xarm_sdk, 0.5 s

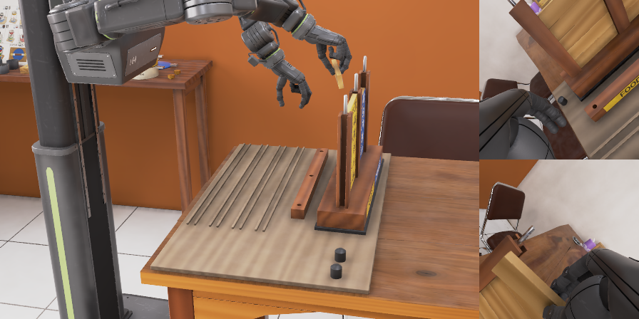R 580 90 1063, 24 0 -97, 94 25 23, 6, tips 13 29 104, 20 47 106, 6 47 105, -9 36 47, -18 35 43. L 432 256 919, -1 0 -100, -100 0 1, 42, tips 12 -12 105, 20 -66 105, 6 -67 105, -8 -34 55, -18 -33 50. Base. Camera 828 -1475 1479, -28 88 -38, 96 29 -3
right.set_servo_cartesian([580.3, 90.2, 1063.3, 166.4, 3.6, 104.0])
right.set_gripper_position(63)
right.move_thumb(12.8, 28.7, 104.4)
right.move_index(19.6, 47.2, 106.1)
right.move_middle(5.8, 47.3, 105.5)
right.move_ring(-8.8, 35.9, 46.8)
right.move_little(-18.4, 35.4, 42.7)
left.set_servo_cartesian([432.4, 255.7, 919.2, 179.5, 0.2, -89.8])
left.set_gripper_position(441)
left.move_thumb(12.1, -12.0, 104.7)
left.move_index(19.7, -66.2, 105.4)
left.move_middle(5.5, -66.6, 105.0)
left.move_ring(-8.1, -34.3, 55.3)
left.move_little(-17.6, -33.1, 50.0)
base.move(0.0, 0.0, 0.0)

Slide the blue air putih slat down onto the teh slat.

right.set_servo_cartesian([637.6, 104.3, 1070.4, 164.3, 0.2, 90.7])
right.set_gripper_position(0)
right.move_thumb(14.8, 46.1, 98.3)
right.move_index(17.6, 36.8, 102.2)
right.move_middle(5.0, 39.1, 101.8)
right.move_ring(-9.1, 35.7, 46.6)
right.move_little(-18.1, 35.4, 42.6)
left.set_servo_cartesian([432.3, 255.8, 919.2, 179.5, 0.2, -89.8])
left.set_gripper_position(446)
left.move_thumb(12.2, -11.4, 104.7)
left.move_index(19.7, -66.7, 105.4)
left.move_middle(5.5, -66.7, 105.0)
left.move_little(-17.8, -33.2, 49.8)
